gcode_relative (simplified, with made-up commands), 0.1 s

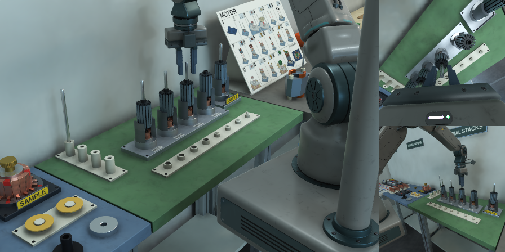R 619 -90 954, 0 0 -100, -43 -90 0, 26. Camera -407 765 1407, 69 -58 -43, -65 -76 -1

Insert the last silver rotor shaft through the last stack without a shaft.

G91 G1 X-0.3 Y1.0 Z16.4
